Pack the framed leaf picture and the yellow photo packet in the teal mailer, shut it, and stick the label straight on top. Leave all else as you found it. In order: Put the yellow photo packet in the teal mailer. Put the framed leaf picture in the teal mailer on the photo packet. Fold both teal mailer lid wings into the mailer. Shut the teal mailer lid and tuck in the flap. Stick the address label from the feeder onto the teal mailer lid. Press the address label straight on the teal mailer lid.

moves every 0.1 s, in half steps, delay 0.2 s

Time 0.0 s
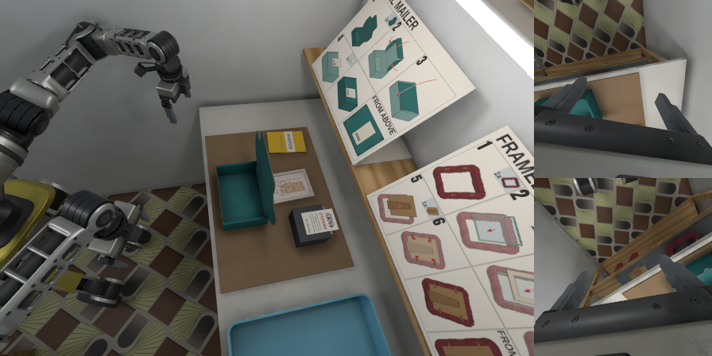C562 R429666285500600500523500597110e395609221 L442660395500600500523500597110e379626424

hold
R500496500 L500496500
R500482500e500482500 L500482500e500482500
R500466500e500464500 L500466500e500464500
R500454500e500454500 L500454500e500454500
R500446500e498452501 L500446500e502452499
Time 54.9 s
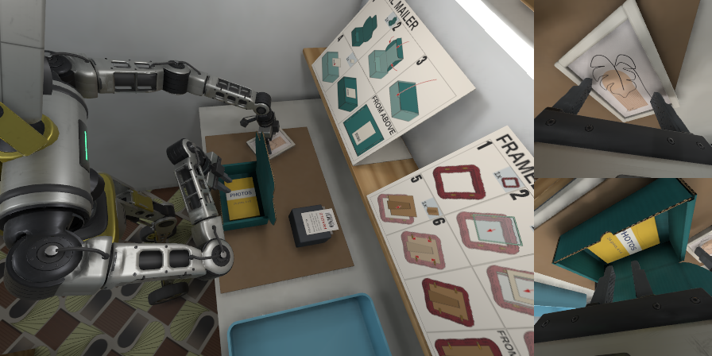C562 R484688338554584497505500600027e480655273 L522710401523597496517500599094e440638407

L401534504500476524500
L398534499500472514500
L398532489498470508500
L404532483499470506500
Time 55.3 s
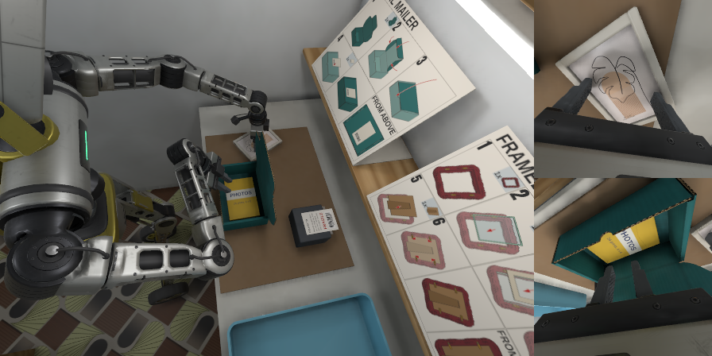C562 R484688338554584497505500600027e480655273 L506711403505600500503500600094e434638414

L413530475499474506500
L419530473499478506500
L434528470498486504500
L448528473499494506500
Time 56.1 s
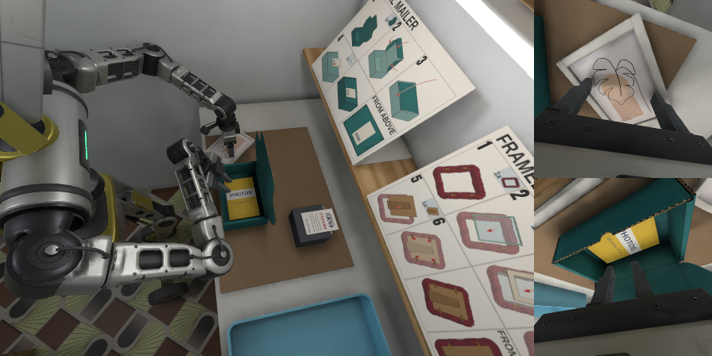C562 R484688338554584497505500600027e480655273 L480711395503600501475500597094e416641428

R486502522501504502500e495498525 L486504500
R469504547502508506500e492490556 L488482503498502504487
R450502573502512511500e485482585 L510470522499518498500
R436502587503514512500e474480600 L530472540501538497484
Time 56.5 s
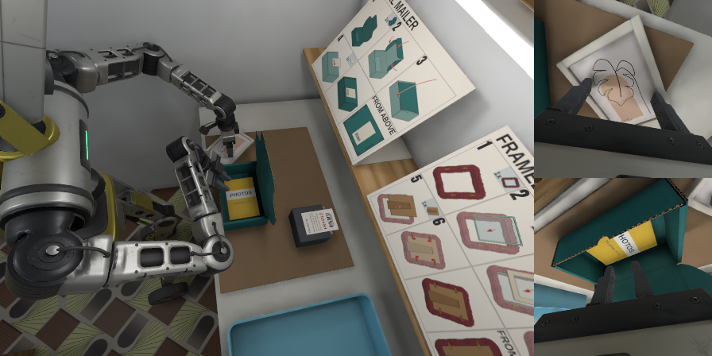C562 R482689341553585497507499600027e480655275 L478710395501600500475500597092e415640428

R429504599505516514500e467468607 L540488555499550496500
R429508599506520515500e466454603 L541500560499554496484
R443524580509528523500e470462576 L542502561499556496500
R459544557511538531500e469494540 L542504558499556496485
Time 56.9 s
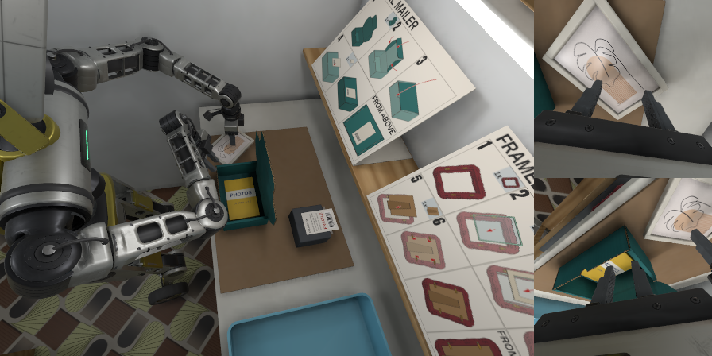C562 R467690364543590493521498598027e473647302 L486706406504600499509501600049e416636429

R479556529513542533500e476522507 L543502556499552496500
R494560509511540531500 L538502552499548496493
R500550500511532527500 L530502540499540496500
R502536499508522519500 L519502528502528496500
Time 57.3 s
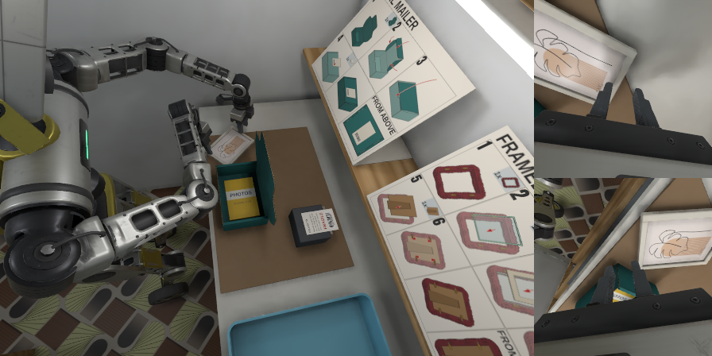C562 R461699372522597491546498589027e468647308 L494706417506600496543501590026e420635427

R502518499504510509500 L510502515501514497500
R500506500
hold
hold
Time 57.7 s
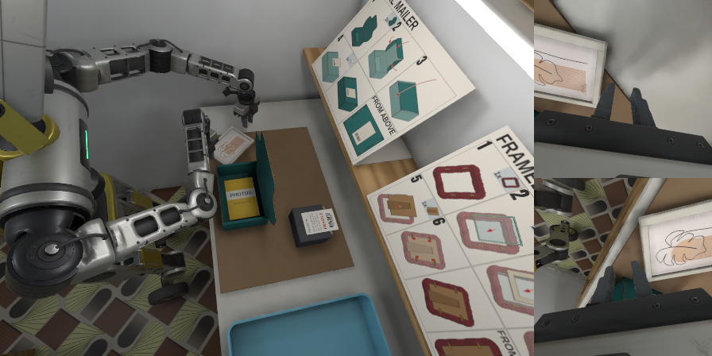C562 R462705372510599493558500582027e467652304 L498707422507600494558501581027e424635425

R503522501 L498518497503500501500
R507542503 L497534492
R512542507 L495534486
R512528511 L492524484
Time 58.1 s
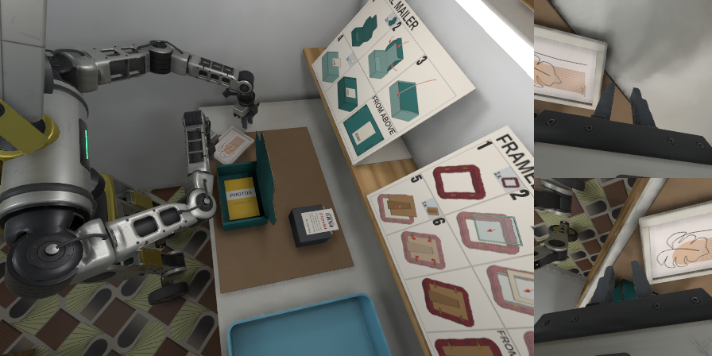C562 R462708372510599493558500582027e467653304 L498709422507600495558500581027e424636424

R509516513 L492514484
R509506513 L491504487
R510500515 L490502485
R511496517 L488500482498500501500
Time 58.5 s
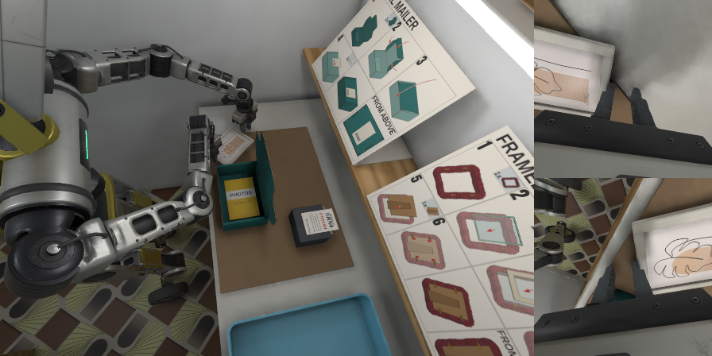C562 R464714374510599492558501582026e464653306 L496713419508600496558499582025e423638424

R511478517 L489482481
R508454516 L489460481
R506430515e521474505 L486440480495500503500
R508420512507498495500e527470501 L485430479493498505500e489466520
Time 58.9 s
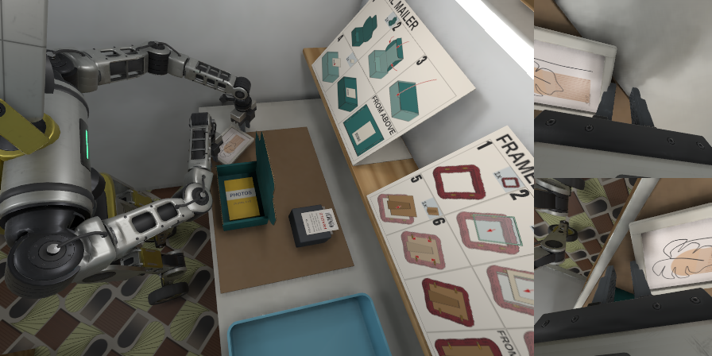C562 R465711375508599490558503582024e463652308 L496710419509600498557497582024e421637425

R517422496507490495500 L481434472493492505500
R528432476506480498500e550472466 L477444460493484505500
R538452450506470498500e566472441 L474462438493474505500
R548472429508462497500e567482418 L474480419492466503500
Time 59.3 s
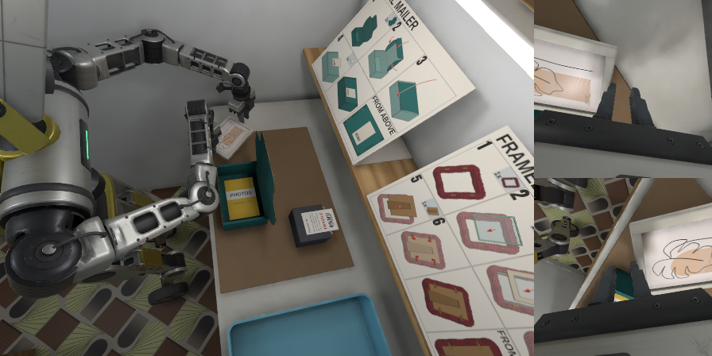C562 R465696372509599491553503585024e468648307 L493696419509600499552496585023e418631430

R550486420508462497500 L475494406492464503500
R548490421506466498500 L479500401492468503500
R546492422506468498500 L481502397492470503500
R545494424506468498500 L484500395492472503500
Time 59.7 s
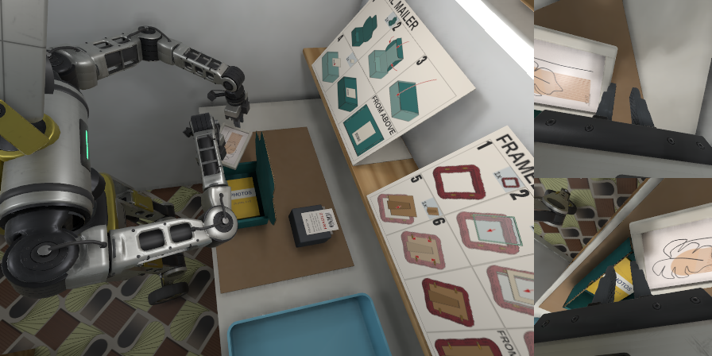C562 R473692354511599494530502595024e481645290 L489691406509600502528496596024e417630431

R547494427507468500500 L488500394491472501500
R549494430507468500500e518478406 L493500394491472501500
R553494432506468498500e512472407 L500500393493474500500
R555496438506470498500 L506500395493474500500
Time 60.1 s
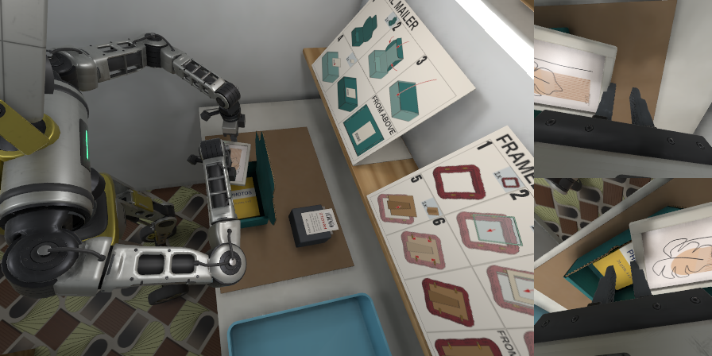C562 R483692334512599497507502600025e487644268 L486692389509600503504496600024e421632428

R551496446507474500500 L510500401493478500500
R543496456507478500500 L512502412493484500500
R530498470506484501500 L513504426493490500500
R519500485507488500500 L509504443492494498500
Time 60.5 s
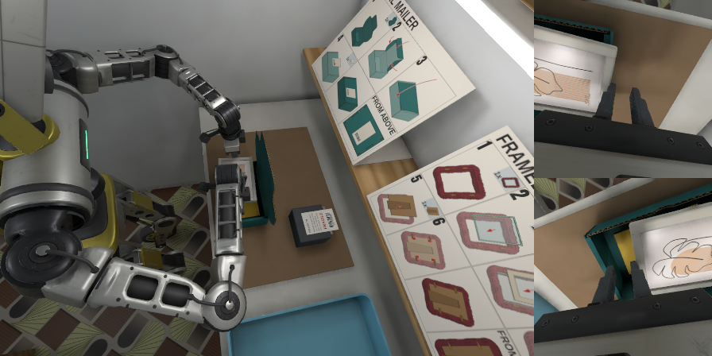C562 R496693316512599499486503599025e487638245 L488692370508600505484496599024e431637418

R507500500 L507500461
L504498473
hold
hold
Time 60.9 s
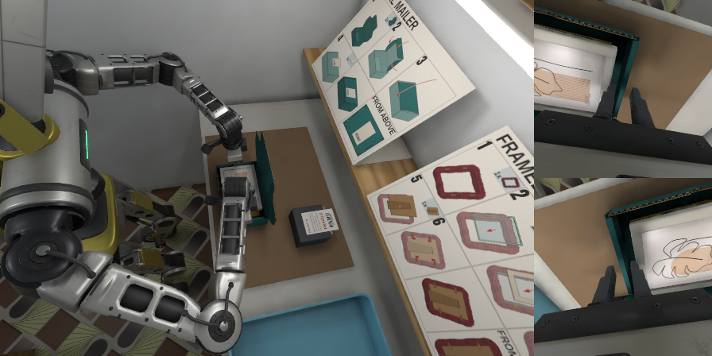C562 R499693312512599500482502598025e486637240 L488693365507600505480497598024e434638414

R502510518 L511512480494502499500
R509528520 L518530483e510508486
R506542520506498501500 L516542482e505512487
R501546519 L511546480
R498544518 L505546479
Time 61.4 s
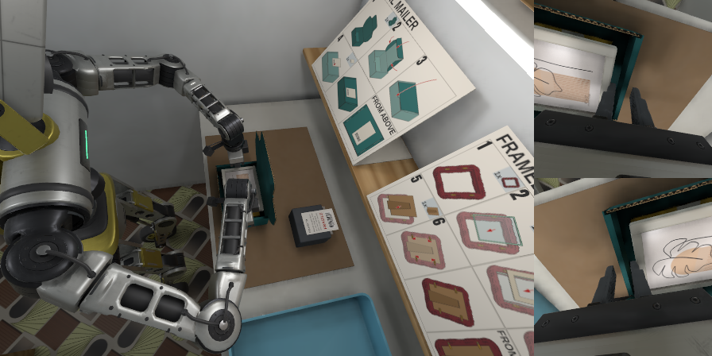C562 R500697312512599500482502598025e486638241 L490697365507600505480496598024e435639413

R495540518 L503542479
R494530519 L503530479
R492518517 L502520482
R495506511 L503508486
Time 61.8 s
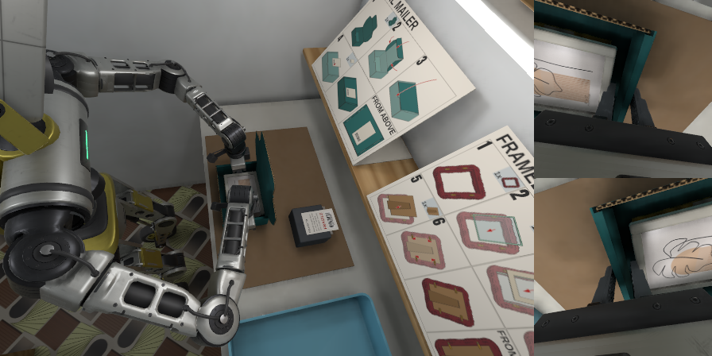C562 R502707312512599499482503598025e485642242 L491707366507600505480496598024e434643411

R496500505 L500502493
R497498499 L499500498
R498492494e501490487 L497494502
R498472494e505482487 L498474504
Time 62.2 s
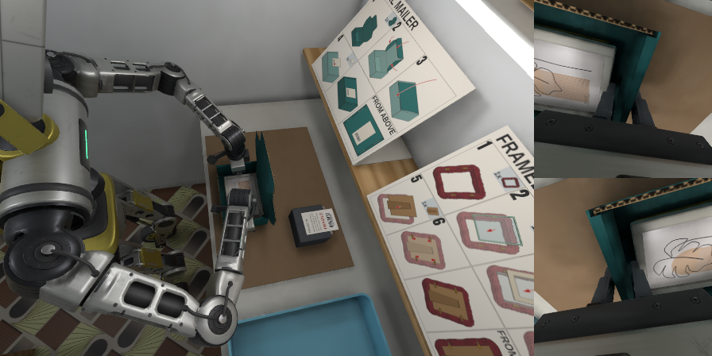C562 R502710312512599501482502598026e484643241 L491710366508600504480498598026e433644411

R501450497e508476490 L499452506
R502428499 L499428503
R496416498501500494500 L496416498499500496500
R479428495503500483500 L482428498504500481500
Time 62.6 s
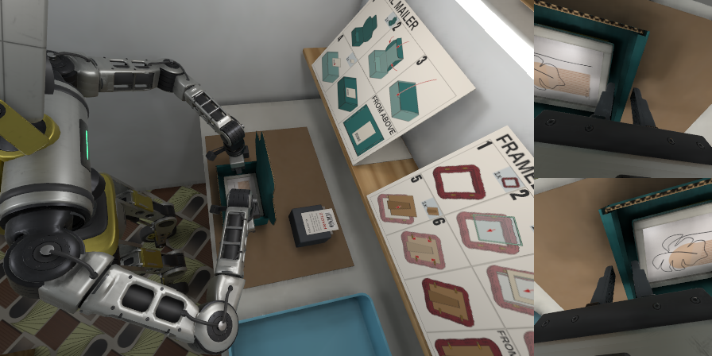C562 R501704311512599502481500598027e485640239 L491704367508600502481499598027e433642413

R467448491505500472500 L466448496508500466500e467484540
R467468491505500472500 L466468496506500467500e468488534
R476482492504500478500 L475482495505500475500e476496521
R488494496502500489500 L488492496
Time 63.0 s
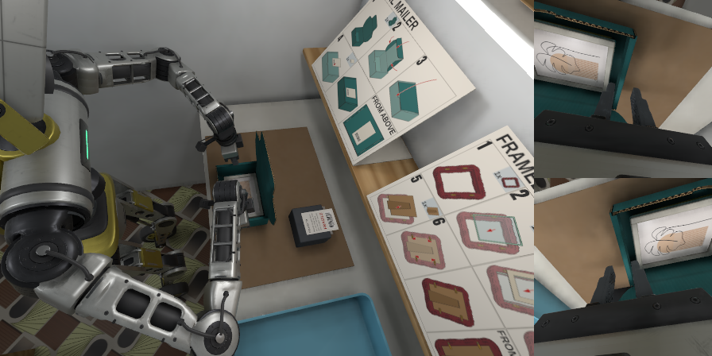C562 R498689310524597505481500598027e485635235 L487689366522597505481499598027e429637420

L494498499
R500502500500500500500 L500500500500500500500
hold
R500500500
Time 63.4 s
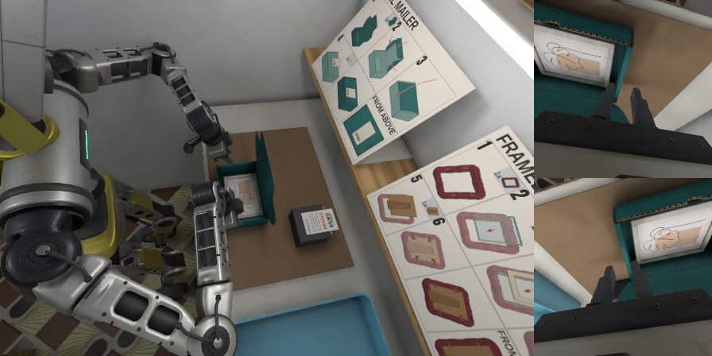C562 R494687309534594507481500598027e484635234 L483686366533594507481500598027e426636423

B499500499
B490500492
B476500481
B465501472
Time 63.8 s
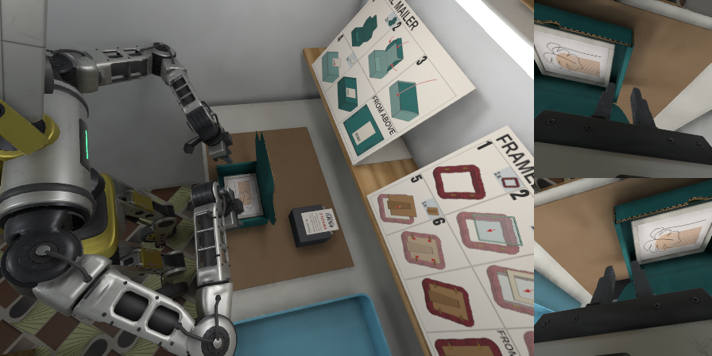C562 R494687309534594507481500598027e484635234 L483687365533594507481500598027e426636423

B465501471
B476501480
hold
hold
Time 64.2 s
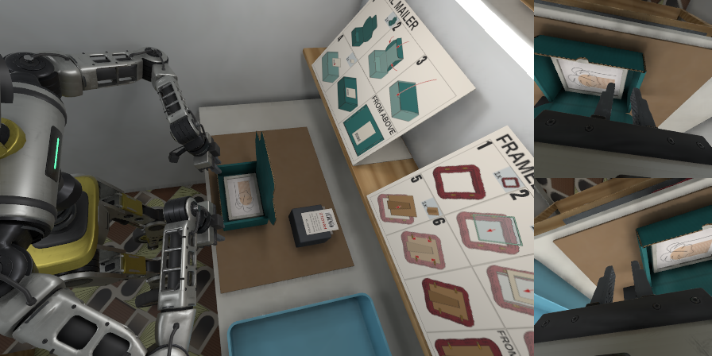C562 R480686296534594504489500599027e466635223 L473686353534594504489500599027e422636416

hold
hold
hold
hold
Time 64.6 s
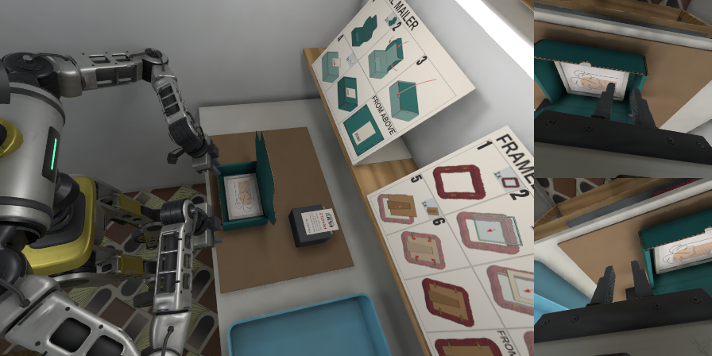C562 R480687296534594504489500599027e463635222 L473687353534594504489500599027e421636415

R519492499500488500500 L510494522500506500500
R539480500498476501503 L520484547500514500503
R560470500498462501500 L531476573501522502500
R575464500498452501504 L539470592501528502500
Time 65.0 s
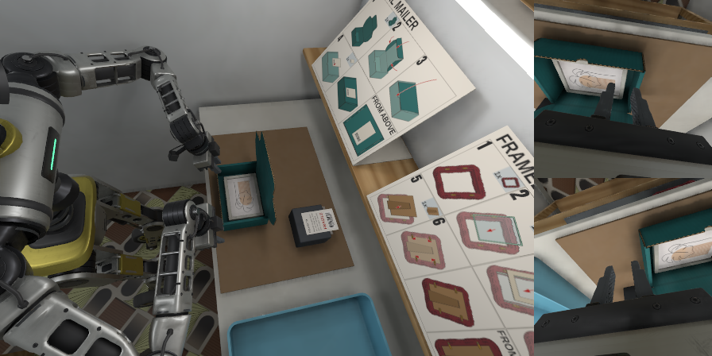C562 R482685296534594506483500599027e463634221 L475685356534594503492500600027e421635416

R584460499497448502500 L544466601501530502500
R585458500496444501500 L545466602501534502503
R579460499497444499500 L546464597503542501500
R570464500497444499504 L546464582503550501500
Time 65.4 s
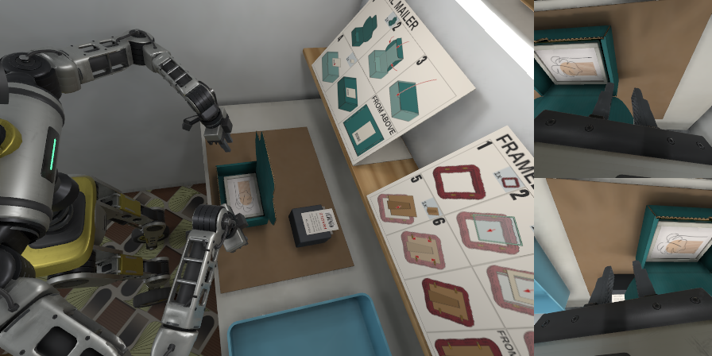C562 R499677295528595515450501586031e463628218 L484679376532595497513499599033e413629425

R560470503496442501500 L542470554504556502500
R549474505497442502500 L536474528504558502504
R538480506498444501500 L532480505504560502500
R529484507497444499504 L527484489504558502500
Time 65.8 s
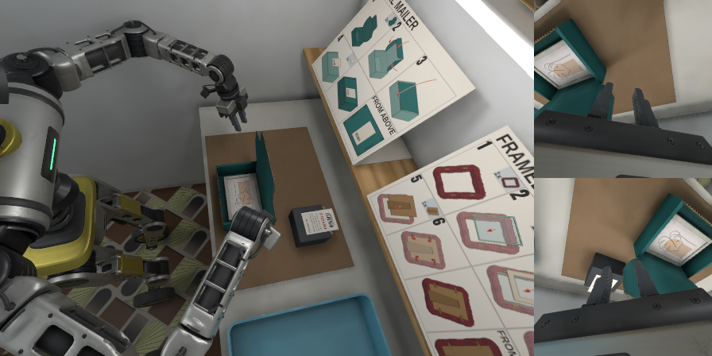C562 R513670296519595523418502558035e466623220 L493672391528595487549498587037e411624427

R520488508496444501500e514486527 L522486483504558502500e541486475
R511492509496444501500 L522486483504558502504
R508494509497446499500 L521486485502556503500
R509494506497450499503 L520488484501550502500
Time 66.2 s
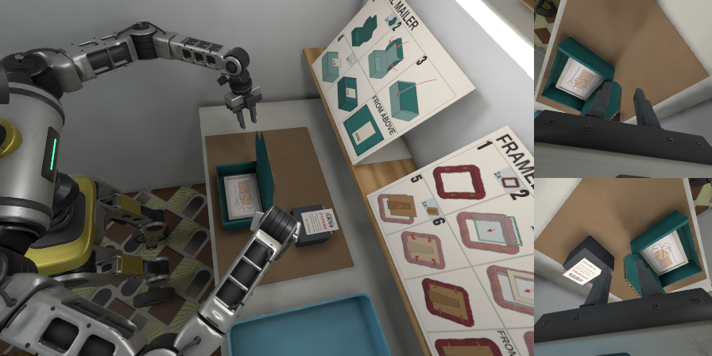C562 R519667297507596527402502519039e469621226 L499668389518596479582498557041e419621422

R508494504497460499500 L517490489503540501500
R503496505498472501500 L510494493503528501500
R502498503 L505496497500514500500
R501500502500496500500 L502498499500504500500
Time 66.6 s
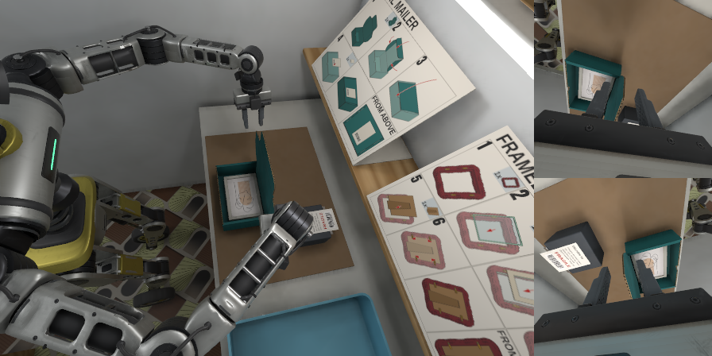C562 R521665298498597526401502485042e472620232 L503666386509597475596498527041e427619414

hold
hold
R497510514500500500496 L505510487500502500497
R495518528500498500489 L511520473500504500500
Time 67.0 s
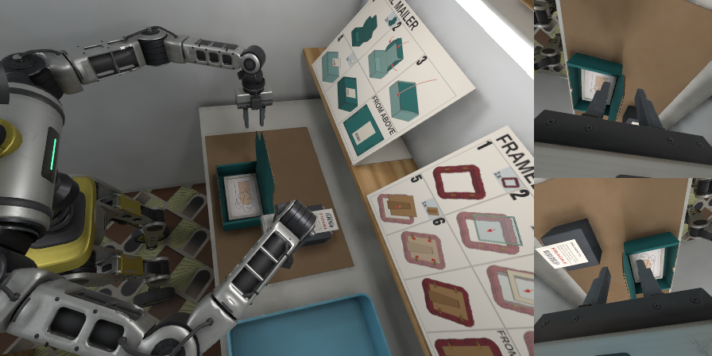C562 R521665299496597526402501481042e472620233 L503665386507597475597498523041e429619413

R495524535 L513524469500506500500
R494524531499498498491 L511524473500506500484
R496524522 L505524479
R498522511500500500494 L502522489502500499494
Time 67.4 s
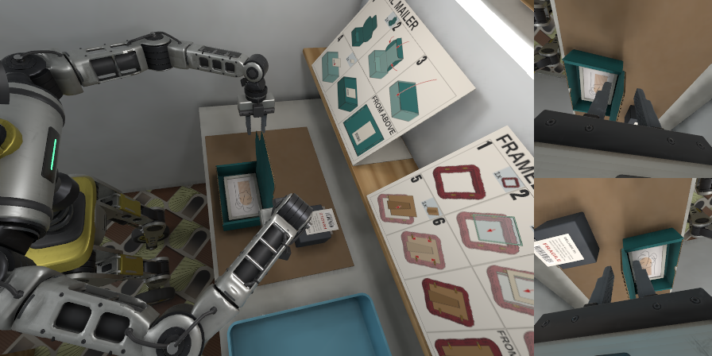C562 R520670305496597525402502480022e473622238 L506670380506597475598499519022e432621409

R501514504 L501514494
R501506502500500500484 L501506497500500500484
hold
R497500499500502500500 L500500500500498500500
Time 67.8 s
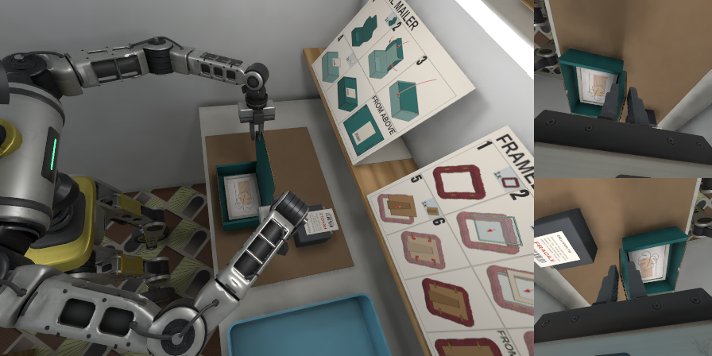C562 R520673307496597525402502480004e473623239 L506673378507597475598498519004e432623408

R496500501500512500500 L496500498500488500500
R491500501500526500500 L492500496500476500500
R484500501502540499500e495496475 L488500493497462499500e476500526
R481500504502552499500 L483502490497450499500e476498529
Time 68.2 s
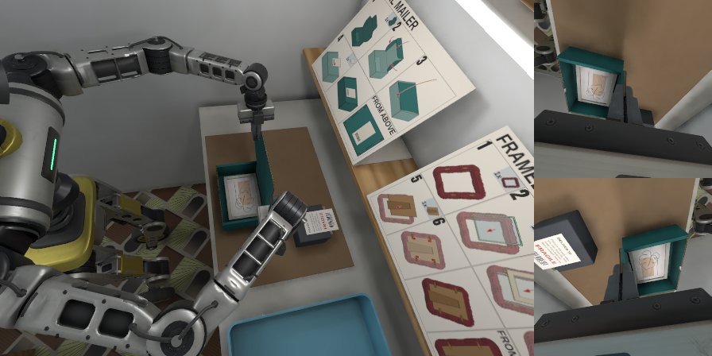C562 R519673307498597526401501486002e473623238 L505673378508597476597498525002e431623409

R477502506501558502500 L482502488498444501500
R478502507501558502500 L484502487498442501500
R478502510501558502500 L486502483498442501500
R479502512501560502500 L488502482498440501500
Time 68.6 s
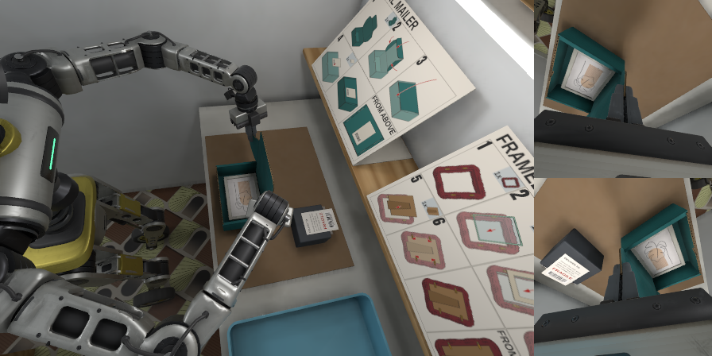C562 R515673307508596525403502525002e472623233 L502673376517596480581498558002e426623414

R480502514501560502500 L489502481498440501500
R481502515503558501500 L489502481497440499500
R482502517502558499500 L493502478497440499500
R485502520502560499500 L494502477499440498500e510500490
